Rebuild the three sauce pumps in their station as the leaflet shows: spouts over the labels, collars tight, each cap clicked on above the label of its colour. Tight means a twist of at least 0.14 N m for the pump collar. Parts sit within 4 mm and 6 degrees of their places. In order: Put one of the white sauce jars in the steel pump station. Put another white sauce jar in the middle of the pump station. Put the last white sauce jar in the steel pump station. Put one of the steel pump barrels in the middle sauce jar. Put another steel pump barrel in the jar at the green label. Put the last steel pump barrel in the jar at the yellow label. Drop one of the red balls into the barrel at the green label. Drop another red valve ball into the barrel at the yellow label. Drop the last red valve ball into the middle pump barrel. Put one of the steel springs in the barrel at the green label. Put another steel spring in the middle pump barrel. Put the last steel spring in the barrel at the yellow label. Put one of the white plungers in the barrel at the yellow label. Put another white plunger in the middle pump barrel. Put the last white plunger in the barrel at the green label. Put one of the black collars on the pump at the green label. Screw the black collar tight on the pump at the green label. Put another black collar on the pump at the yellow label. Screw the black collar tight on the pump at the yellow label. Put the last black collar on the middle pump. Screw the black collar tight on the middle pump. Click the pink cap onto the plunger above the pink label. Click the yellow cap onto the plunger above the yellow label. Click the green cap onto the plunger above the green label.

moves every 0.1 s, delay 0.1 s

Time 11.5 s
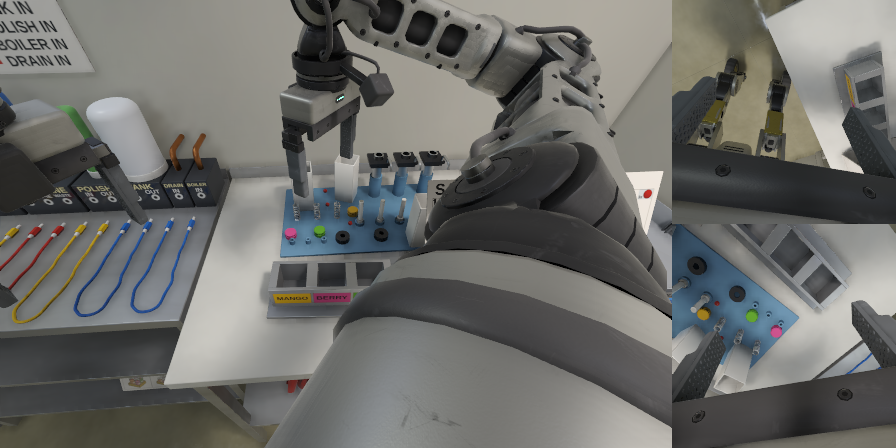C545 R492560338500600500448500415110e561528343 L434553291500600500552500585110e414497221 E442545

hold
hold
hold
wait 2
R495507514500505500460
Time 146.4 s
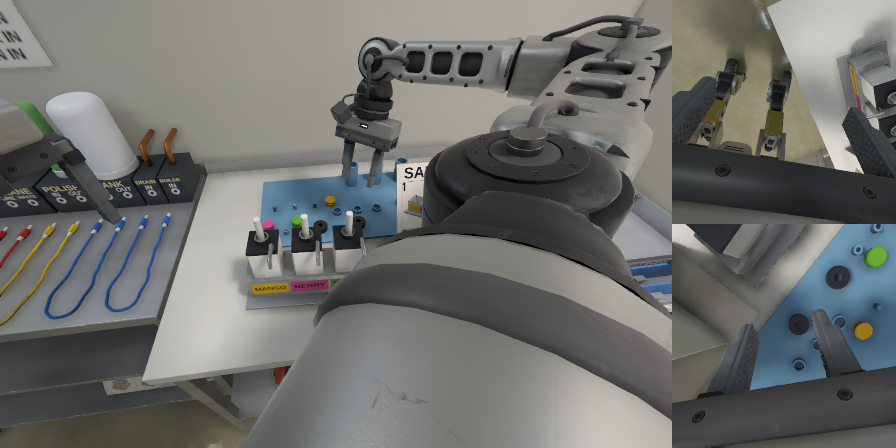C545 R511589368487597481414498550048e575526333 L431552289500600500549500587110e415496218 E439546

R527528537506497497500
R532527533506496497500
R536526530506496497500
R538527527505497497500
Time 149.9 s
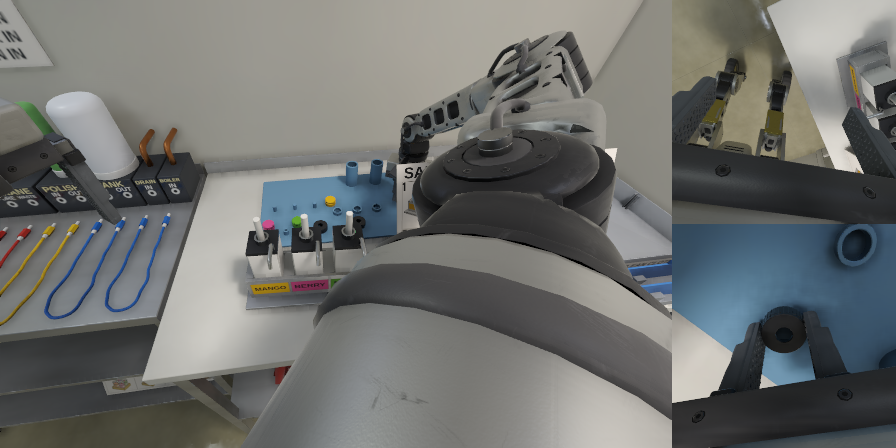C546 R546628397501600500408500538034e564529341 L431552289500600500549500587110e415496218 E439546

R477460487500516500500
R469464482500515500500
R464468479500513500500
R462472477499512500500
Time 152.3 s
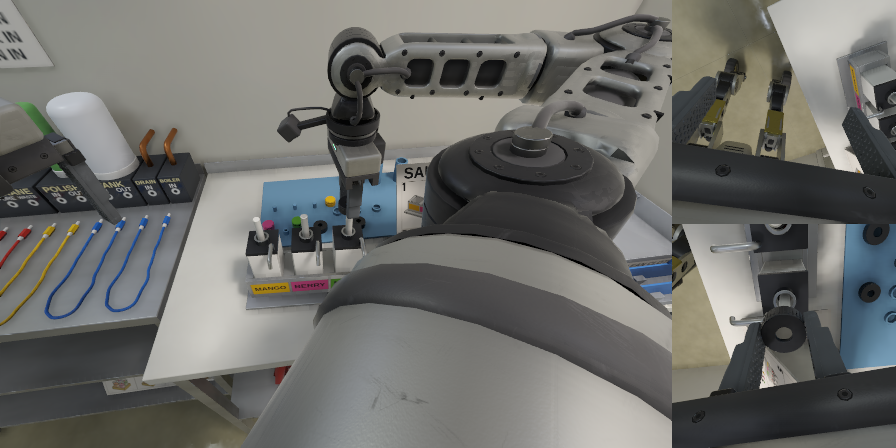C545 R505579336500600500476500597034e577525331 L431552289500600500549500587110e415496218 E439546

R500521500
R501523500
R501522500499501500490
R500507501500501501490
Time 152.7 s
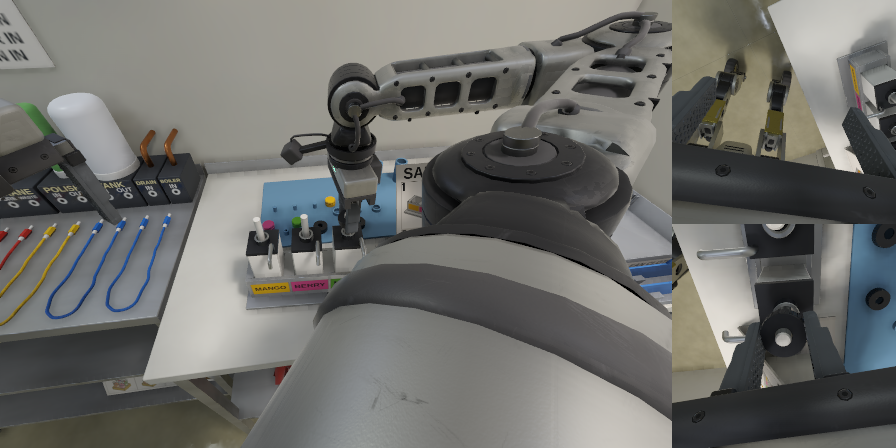C545 R505587336500600500476500597034e576524332 L431552289500600500549500587110e415496219 E439546

R500499499500500501490
hold
R500500500500500500500
hold
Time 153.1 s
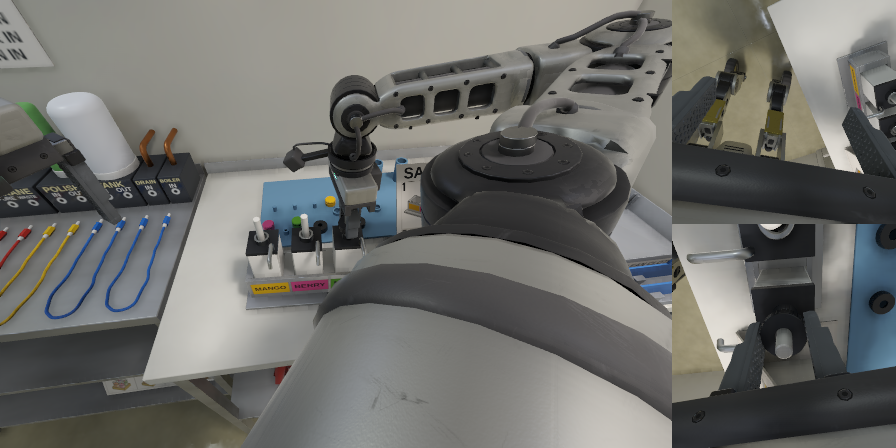C545 R505591336500600500476500597034e576524332 L431552289500600500549500587110e415496218 E439546

hold
R500501500499500505500
R499504501498500511500
R499505500497500513500
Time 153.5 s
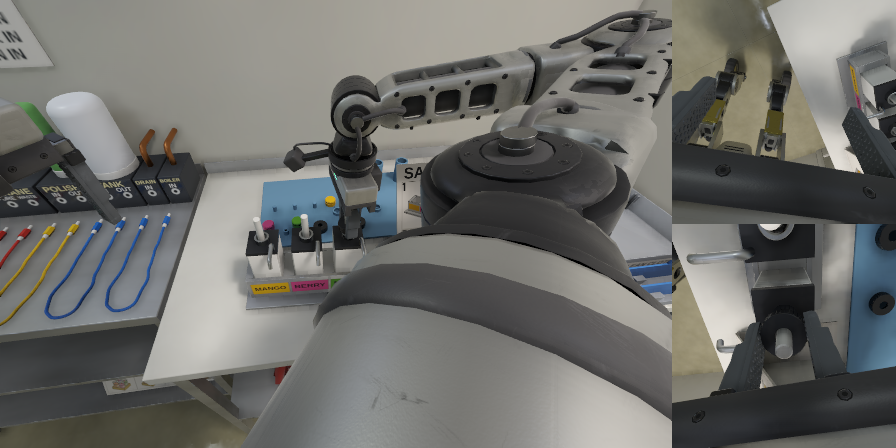C545 R505591336497600499477500597034e577524330 L431552289500600500549500587110e415496218 E439546

R500505500497500512500
R500506500498500508500
R500507500
R500505500
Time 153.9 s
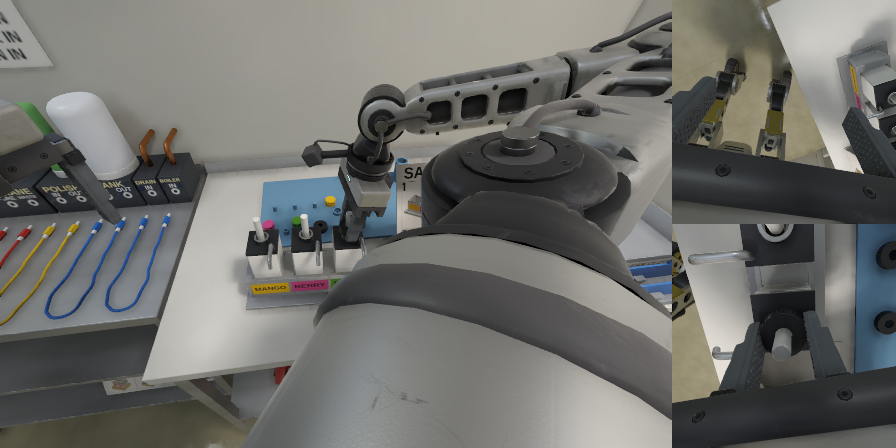C545 R504594336481598495477500597034e583522323 L431552289500600500549500587110e415496218 E439546

hold
R500501500
hold
R500501500500500500510
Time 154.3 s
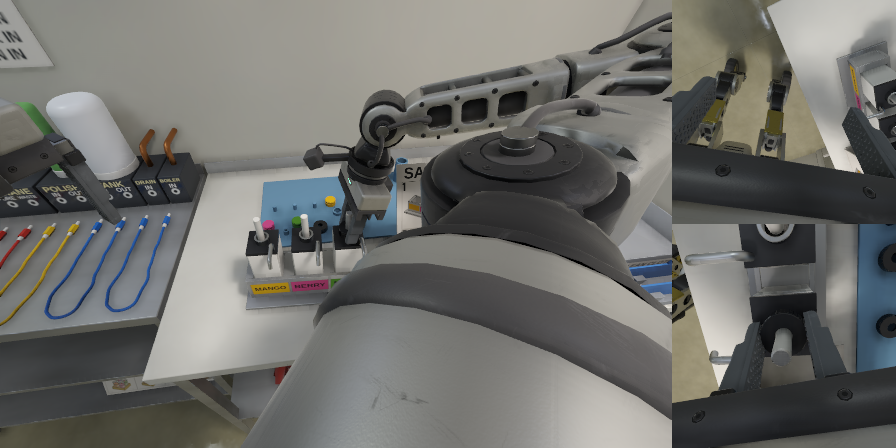C545 R504595336480598495477500597034e583522323 L431552289500600500549500587110e415496218 E439546

R500501500500500500509
hold
hold
hold
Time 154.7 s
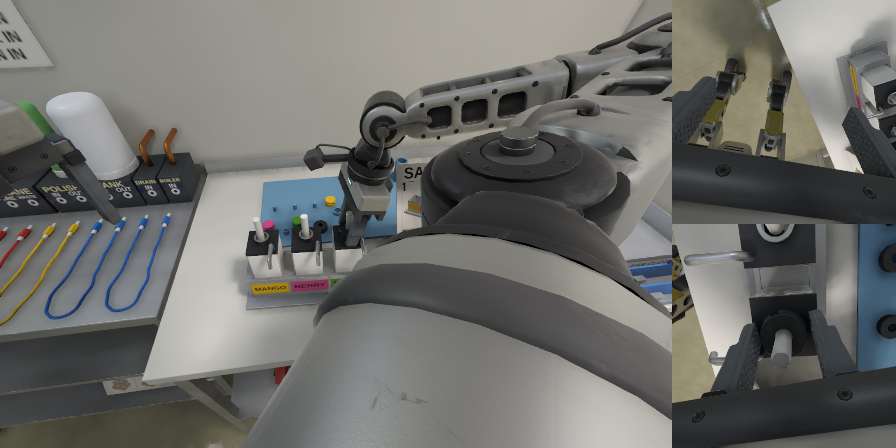C545 R504595336480598495477500597043e583522323 L431552289500600500549500587110e415496218 E439546

hold
R501499500501500494500
R501498500503500489500
R500498500503500487500
R501498500503500488500
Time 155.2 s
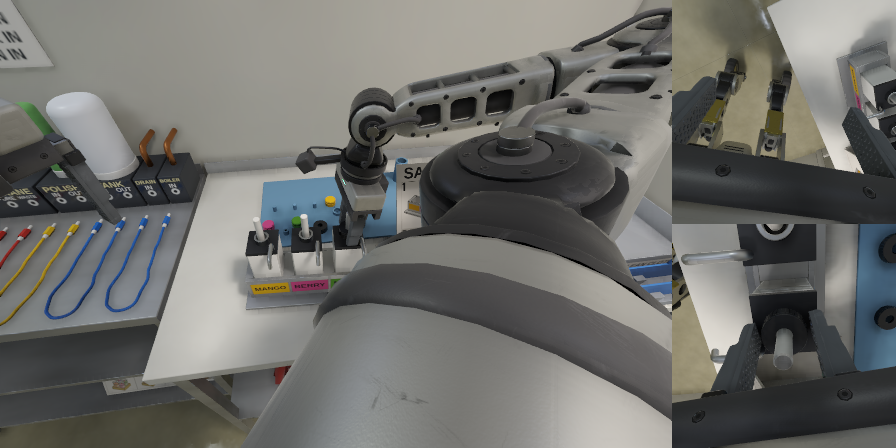C545 R505595336490599498476500597043e580522327 L431552289500600500549500587110e415496218 E439546

R501499501502500492500
hold
hold
hold
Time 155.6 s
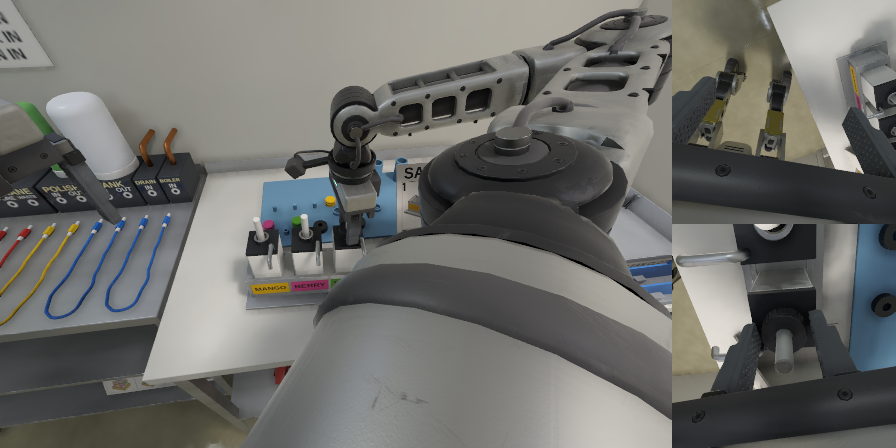C545 R505594336500600500477500597043e575523332 L431552289500600500549500587110e415496218 E439546

R500500500500500500484
hold
hold
hold
R500500500500511500491
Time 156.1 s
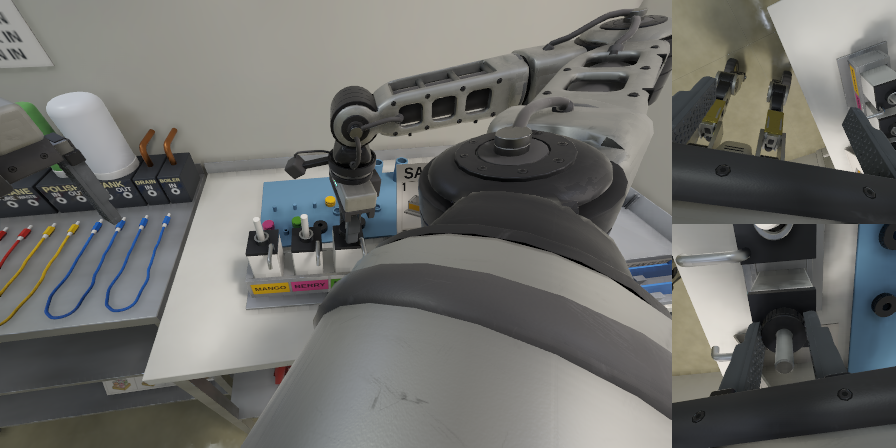C545 R505594336500600500477500597034e575523332 L431552289500600500549500587110e415496218 E439546

R500500500500532500500e500503500
R500500500500547500500
R500500500500552500500
R500500500500552500500
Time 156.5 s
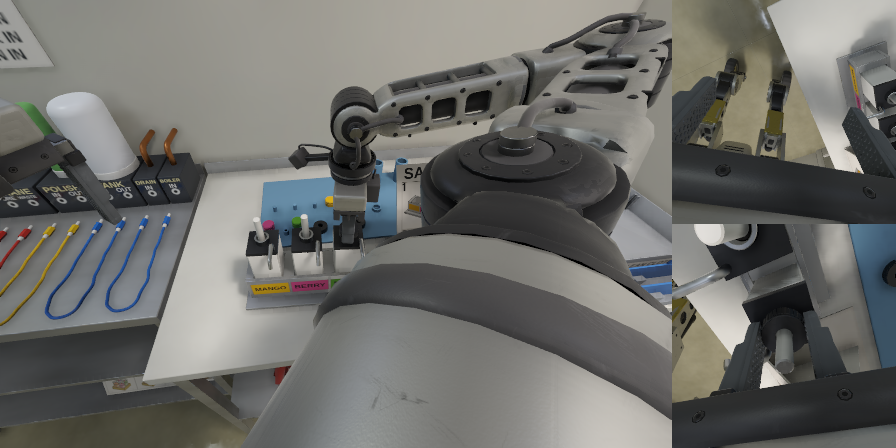C545 R505594336500600500516500599034e576524332 L431552289500600500549500587110e415496218 E439546

R500500500500552500500e500503500
R500500500500552500500
R500500500500552500500
R500500499500552500500
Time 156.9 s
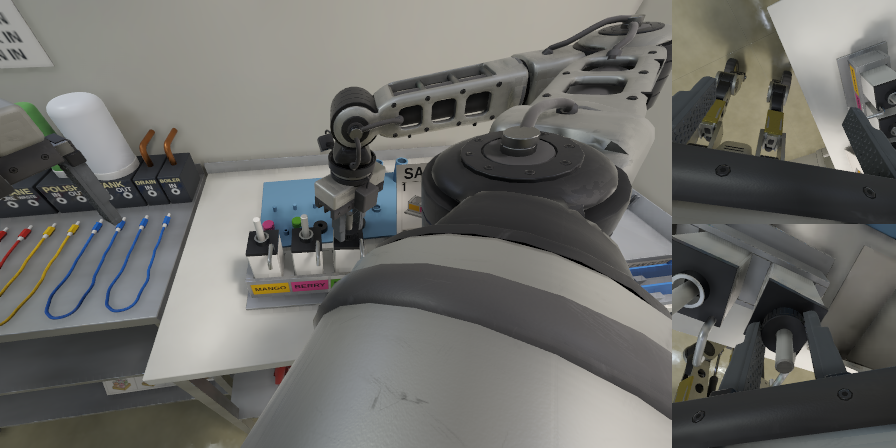C545 R505594336500600500580500560034e576525332 L431552289500600500549500587110e415496218 E439546

R500500499500553500500
R500500500500541500500e501503500
R500500500499520500500
hold
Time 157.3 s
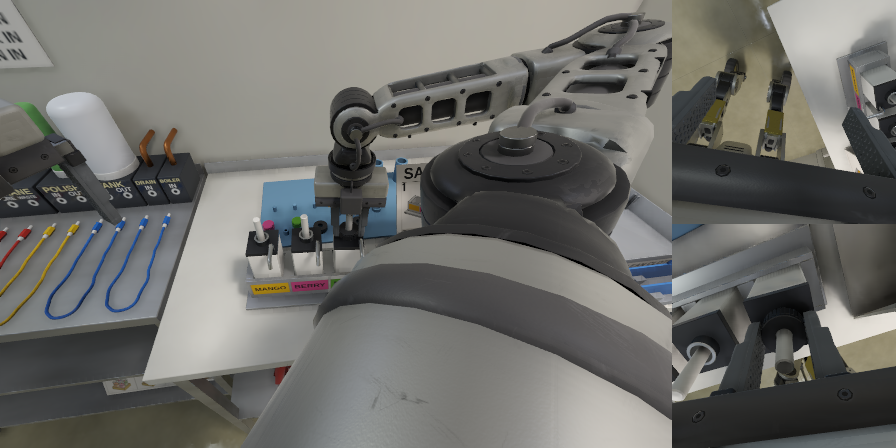C545 R505594336500600501600500493034e576525332 L431552289500600500549500587110e415496218 E439546

R499500500500501500500
hold
hold
hold
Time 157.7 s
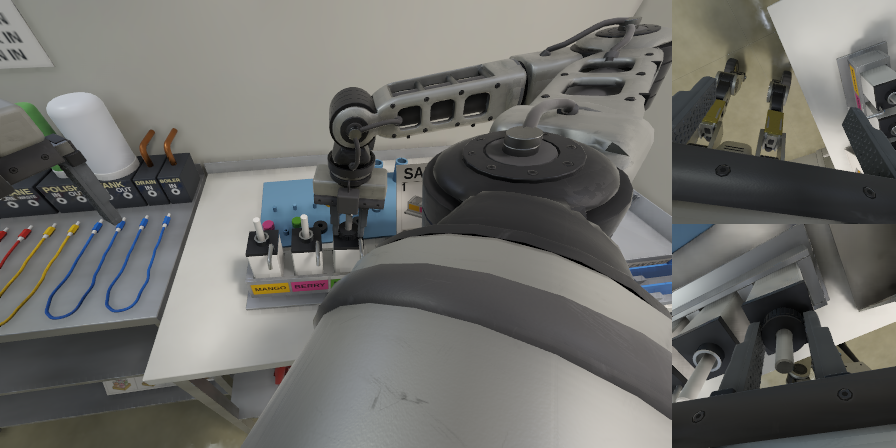C545 R505595336500600500599500488034e575525332 L431552289500600500549500587110e415496218 E439546

R500500499500500501510
R500500499500500501508
hold
hold
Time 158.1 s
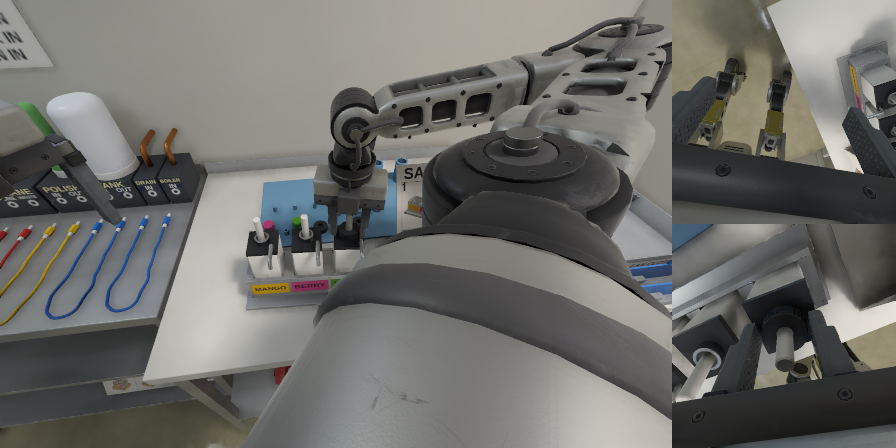C545 R505595336500600500599500488042e576525332 L431552289500600500549500587110e415496218 E439546

R500500501500488500500
R500500501500468500500
R500500500500453500500
R500500500500449500500
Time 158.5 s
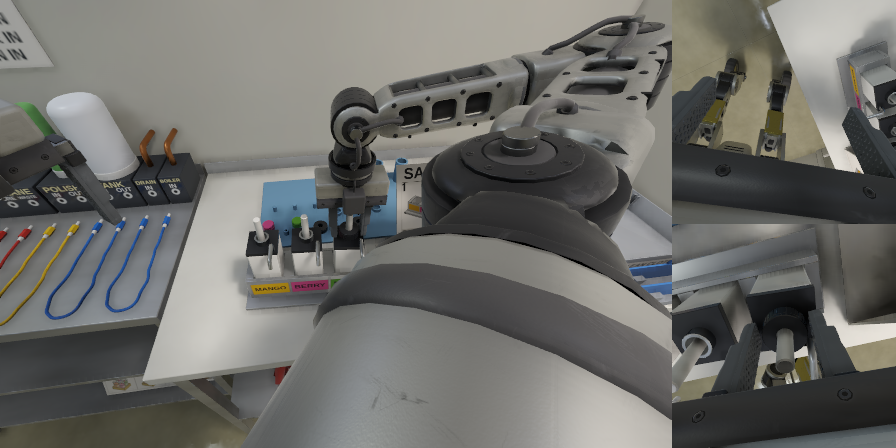C545 R505595336500600500598500519042e576525332 L431552289500600500549500587110e415496218 E439546

R500500500500448500500e500502500
R500500500500448500500
R500500500500447500500
R500500500500447500500
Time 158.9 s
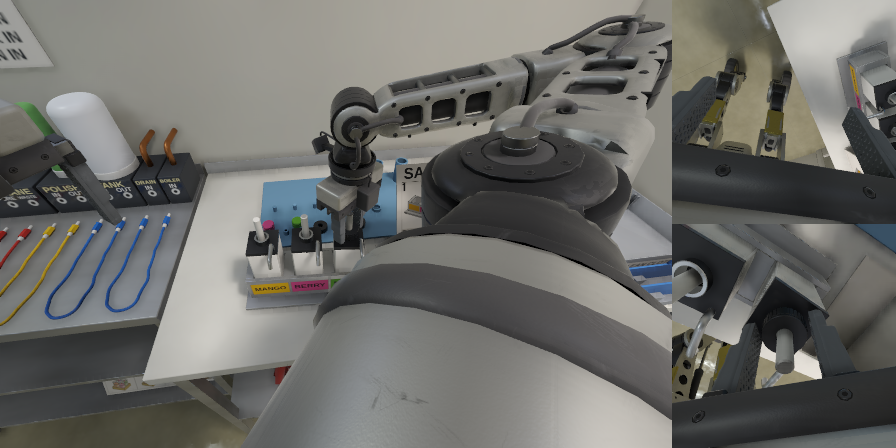C545 R505594336500600500558500581042e576525332 L431552289500600500549500587110e415496218 E439546

R500500500500448500500
R500500500500448500500e500502500
R500500500500459500500
R500500500500480500500
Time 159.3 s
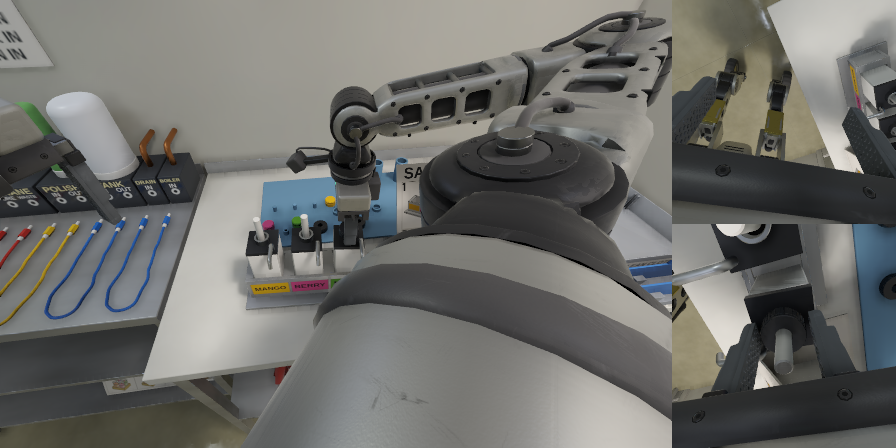C545 R505594336500600500486500599042e575524332 L431552289500600500549500587110e415495218 E439546

R500499500500495500500
hold
R500500500
R500500500500500500485
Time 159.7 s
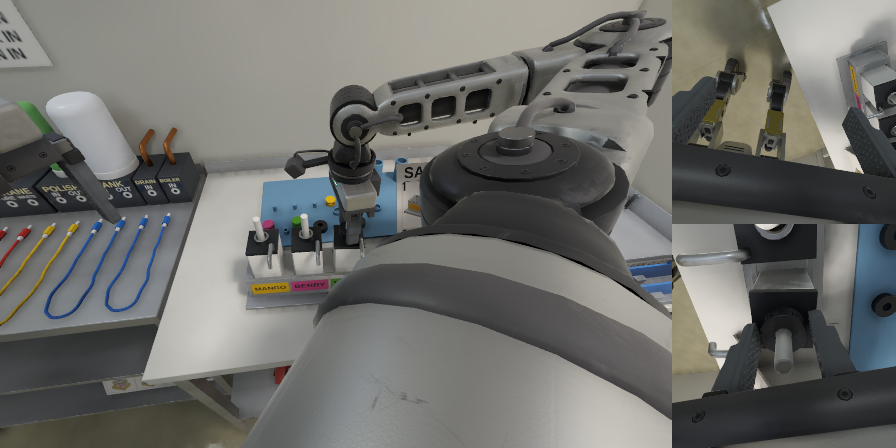C545 R505594336500600500476500597042e575524332 L431552289500600500549500587110e415496218 E439546

hold
hold
R500500500
R500500500500512500500
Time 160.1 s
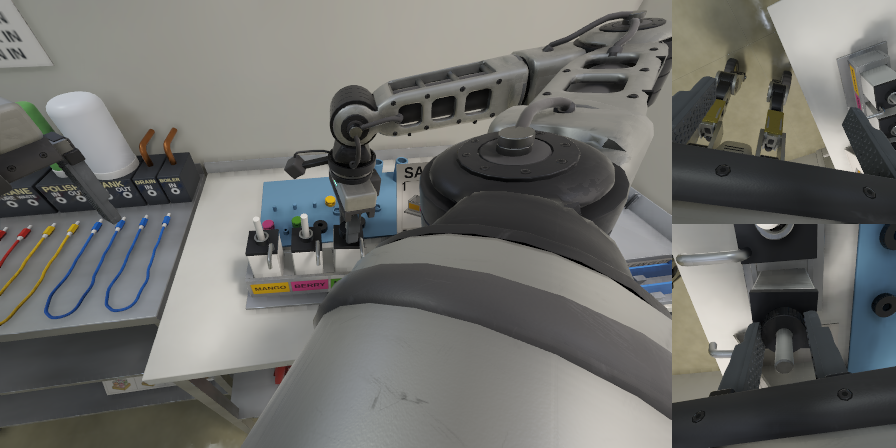C545 R505594336500600500476500597035e575524332 L431552289500600500549500587110e415496218 E439546

R500500500500532500490
R500500500500547500500
R500500500500552500500
R500500500500552500500e500503500
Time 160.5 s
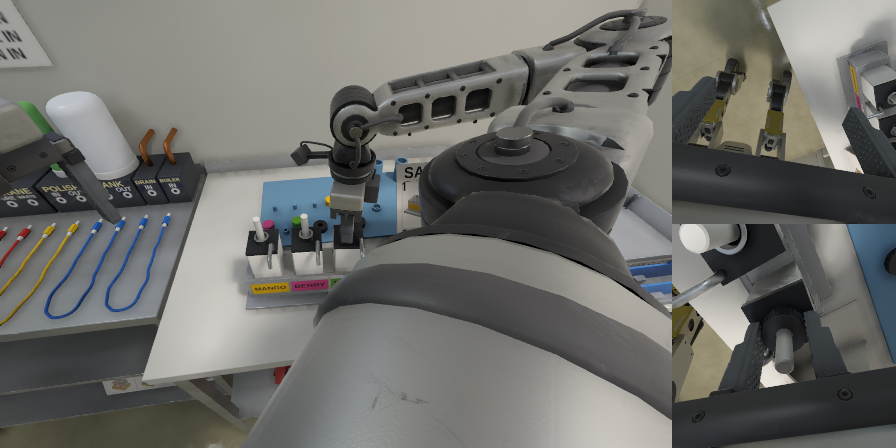C545 R505594336500600500525500597035e575524332 L431552289500600500549500587110e415496218 E439546

R500500500500552500500
R500500500500552500500
R500500500500552500500
R500500500500553500500e500503500
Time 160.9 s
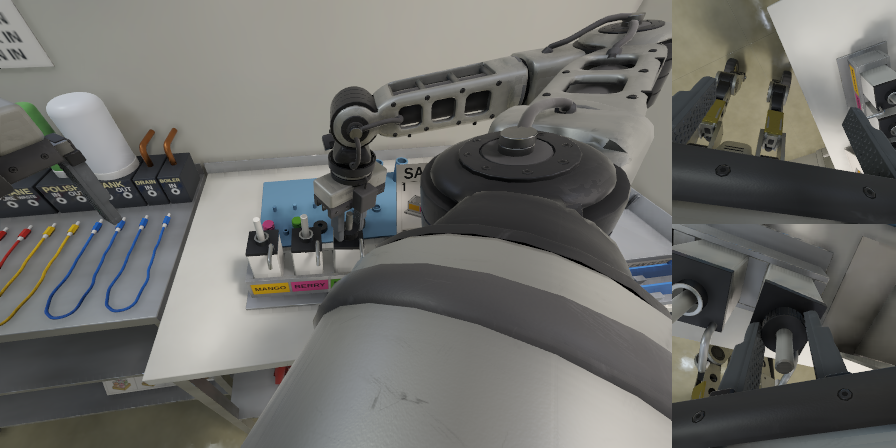C545 R505594336500600500585500552035e575524332 L431552289500600500549500587110e415496218 E439546

R500500500500553500500
R500500500500541500500
R500500500500520500500
hold
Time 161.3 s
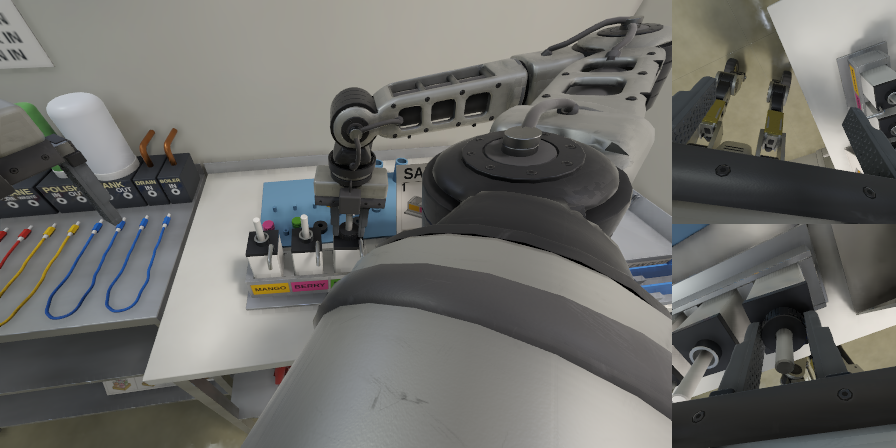C545 R505595336500600500599500490035e576525332 L431552289500600500549500587110e415496218 E439546

hold
R499500500500500500510
R499500500500500500507
hold
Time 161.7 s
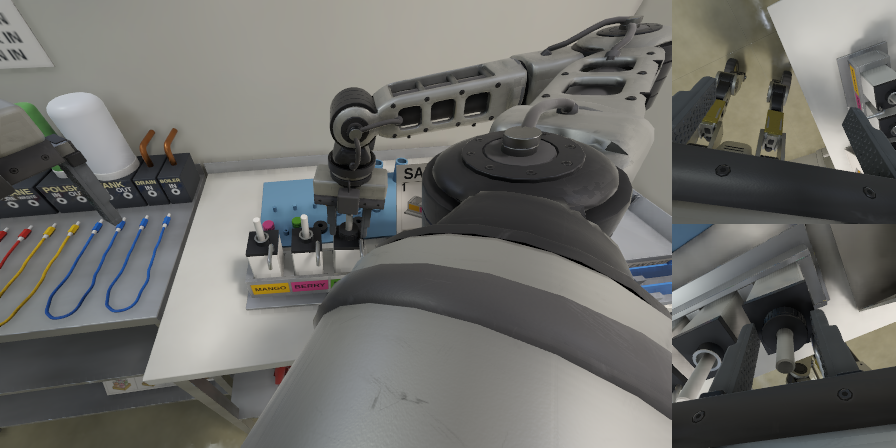C545 R505595336500600500599500488045e575525332 L431552289500600500549500587110e415496218 E439546

hold
R501500499500496500500
R500500499500479500500
R500500500500460500500
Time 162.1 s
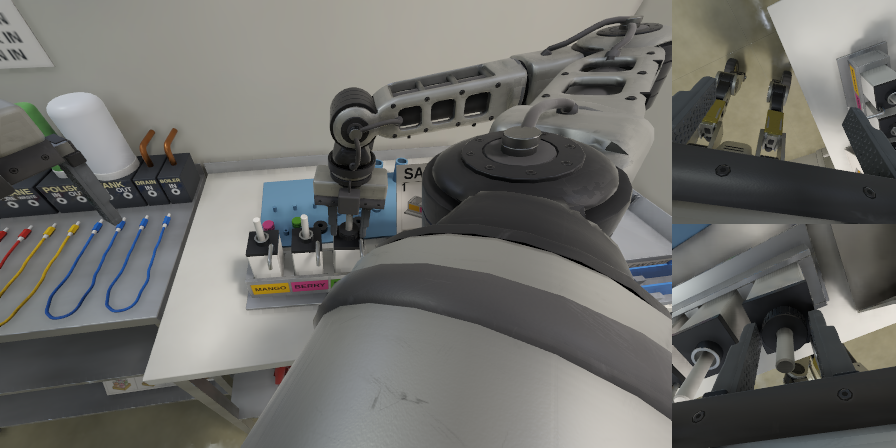C545 R505595336500600500600500494042e575525332 L431552289500600500549500587110e415496218 E439546

R500500501500450500500e500500500
R500500500500448500500
R500500500500447500500
R500500500500447500500e500501500
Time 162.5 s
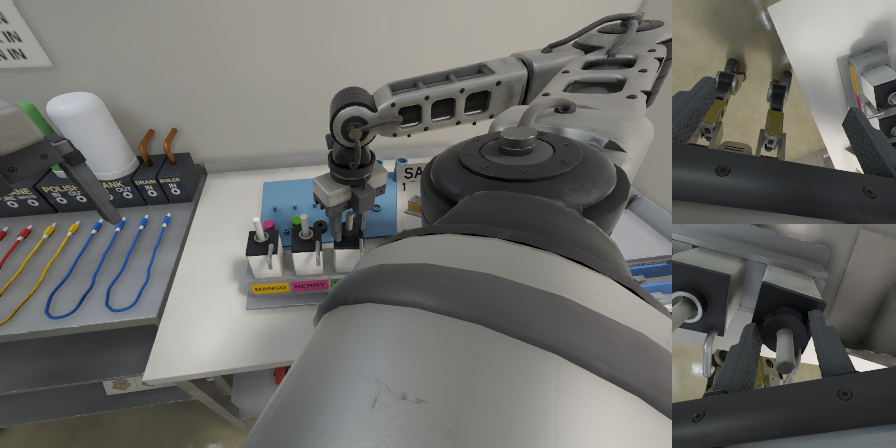C545 R505594336500600500579500562042e575524332 L431552289500600500549500587110e415496218 E439546

R500500500500448500500
R500500500500448500500
R500500500500448500500
R500500500500451500500
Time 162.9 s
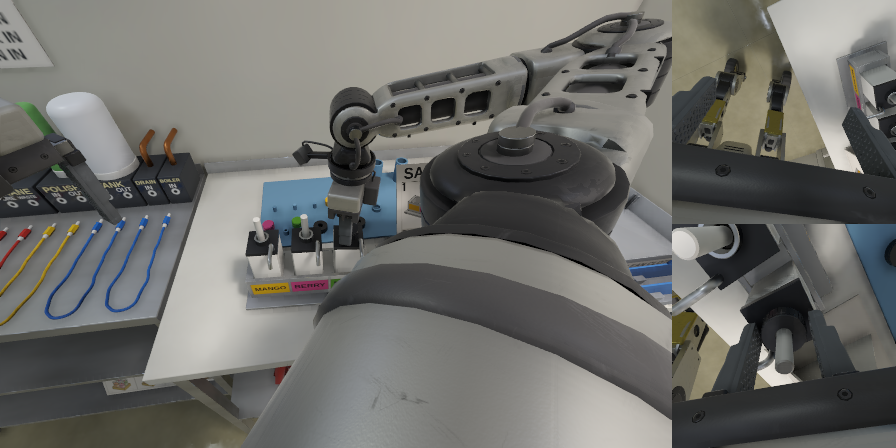C545 R505595336500600500513500599042e575524332 L431552289500600500549500587110e415496218 E439546

R500500500500469500500
hold
hold
R500500500500500500500
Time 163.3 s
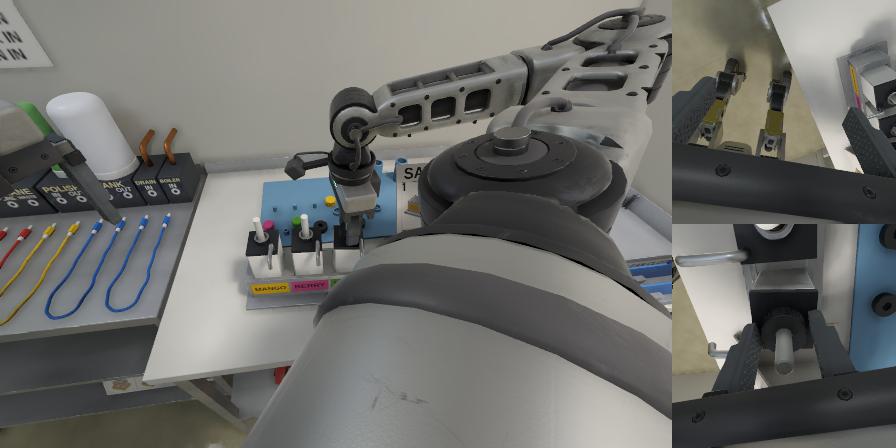C545 R505595336500600500477500597042e575523332 L431552289500600500549500587110e415496218 E439546

hold
R500500500500500500485
hold
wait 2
R500500500500504500500e500504500
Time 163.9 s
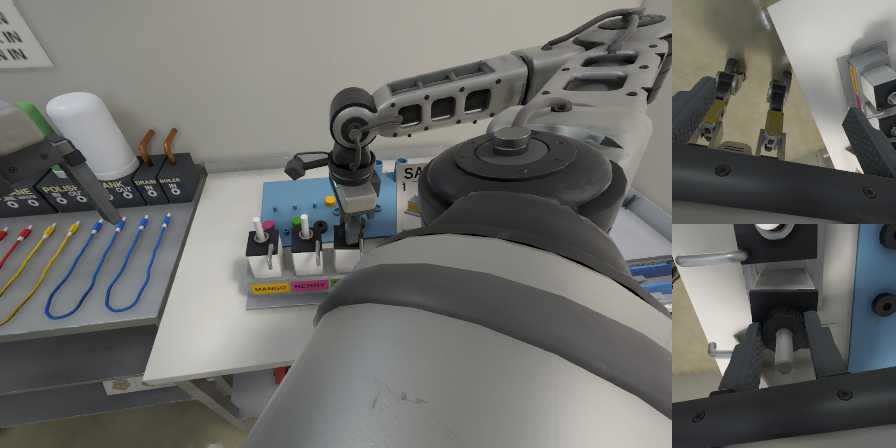C545 R505595336500600500476500597035e575523332 L431552289500600500549500587110e415496218 E439546

R500500500500521500500e500504500
R500500500500540500500
R500500500500550501500
R500500500500552501500
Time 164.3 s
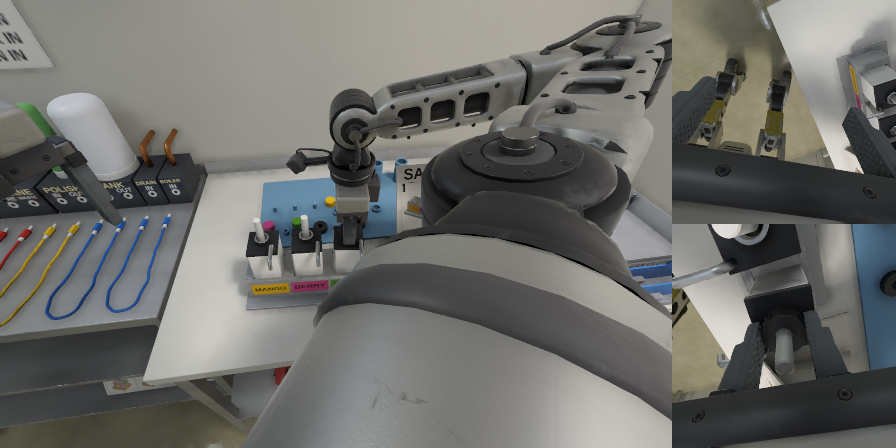C545 R505595336500600500506500600035e575525332 L431553289500600500549500587110e415496218 E439546

R500500500500553500500e500503500
R500500500500553500500
R500500500500552500500
R500500500500552500500
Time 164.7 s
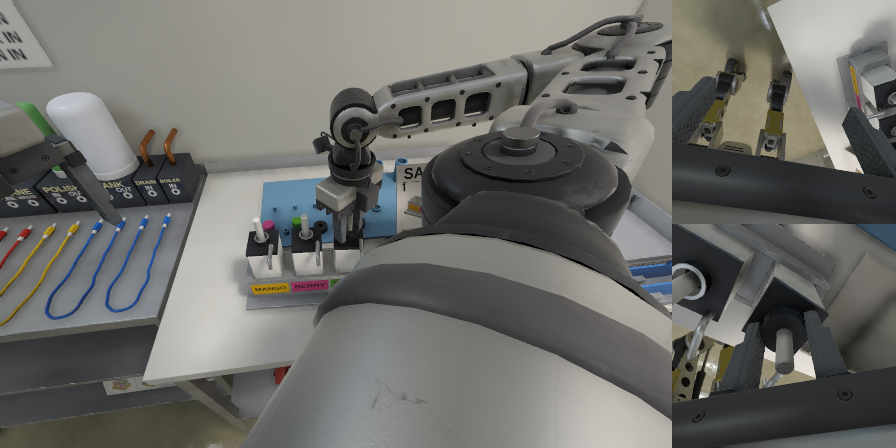C545 R505595336500600500574500567035e576525332 L431552289500600500549500587110e415496218 E439546

R500500500500552500500
R500500500500549500500e500503500
R499500500500531500500
R499500500500512500500
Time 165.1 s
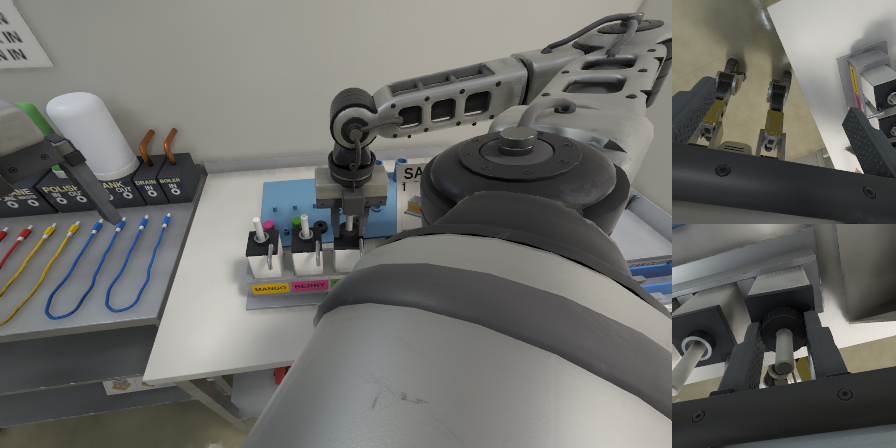C545 R505595336500600500600500499035e575525332 L431552289500600500549500587110e415496218 E439546

hold
hold
R500500500500500501510
R500500500500500501507
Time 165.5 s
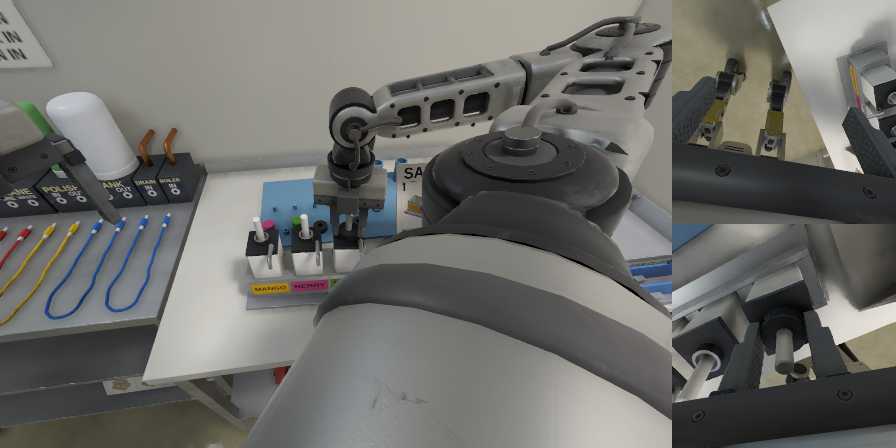C545 R505595336500600500599500488035e575525332 L431552289500600500549500587110e415496218 E439546

hold
hold
R500500500500496500500
R500500500500478500500
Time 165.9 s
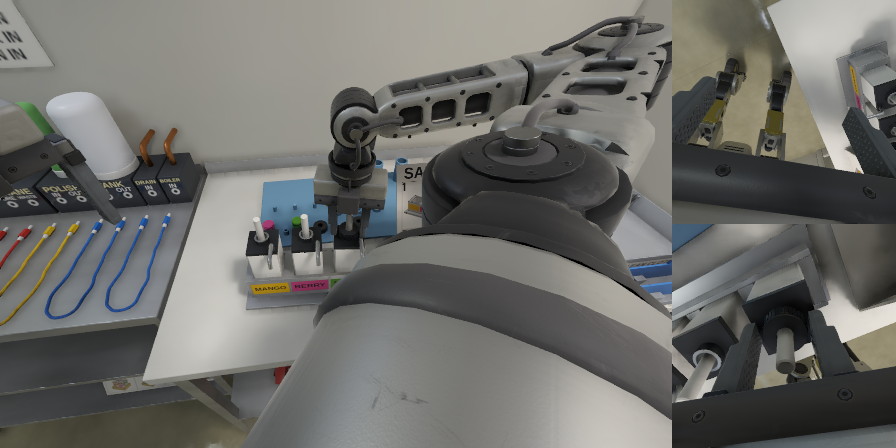C545 R505595336500600500599500488042e576525332 L431552289500600500549500587110e415496218 E439546

R500500500500459500500
R500500500500450500500
R500500500500448500500e500502500
R500500500500448500500
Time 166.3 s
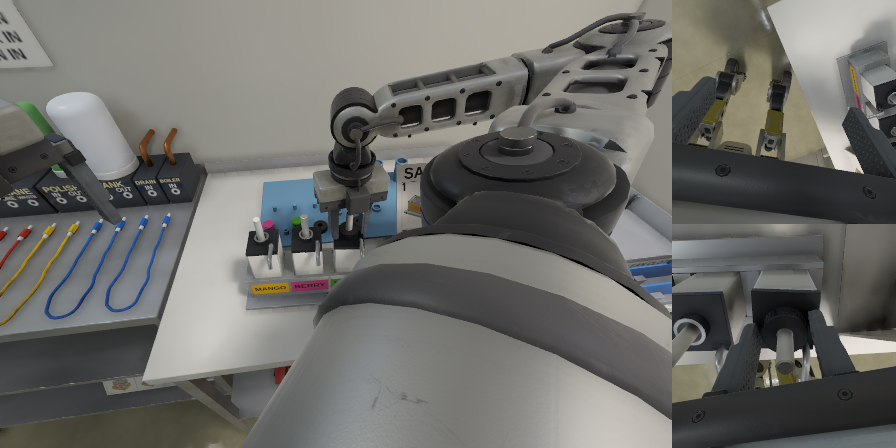C545 R505595336500600500593500537042e575524332 L431552289500600500549500587110e415496218 E439546

R500500500500448500500
R500500500500448500500
R500500500500448500500
R500500500500448500500e501500500
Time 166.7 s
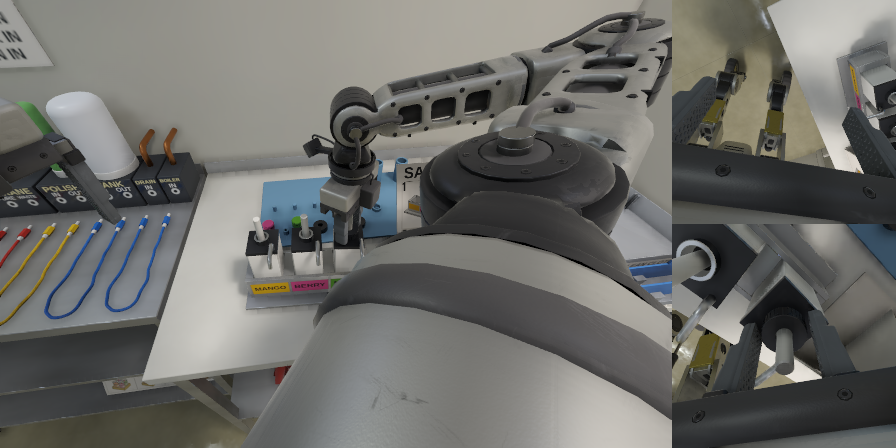C545 R505594336500600500541500591042e575524332 L431552289500600500549500587110e415496218 E439546

R500500500500451500500
R500500500500469500500
R500500500500488500500
hold
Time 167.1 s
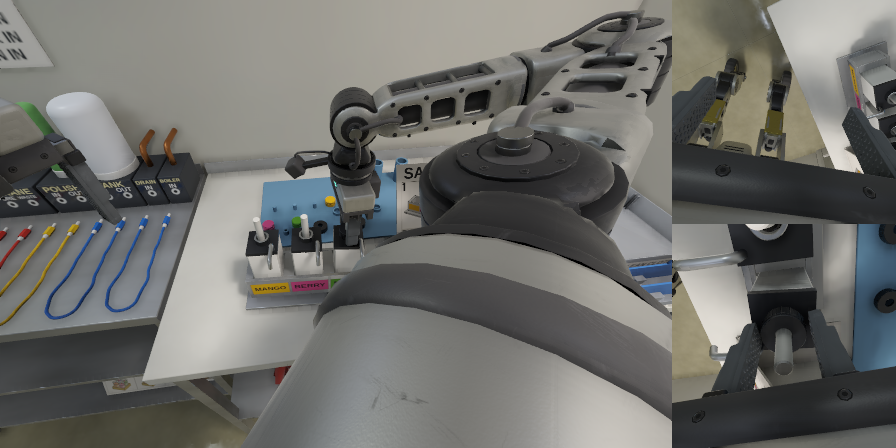C545 R505595336500600500478500598042e575524332 L431552289500600500549500587110e415496218 E439546

hold
R500500500500501500485
hold
hold
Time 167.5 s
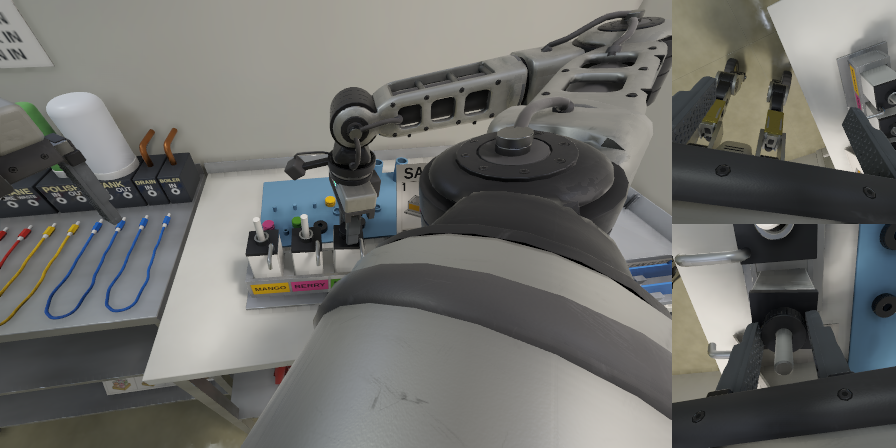C545 R505595336500600500476500597034e575524332 L431552289500600500549500587110e415496218 E439546

hold
R500500500500503500500
R500500500500521500490
R500500500500541500500
R500500500500551500500e500503500
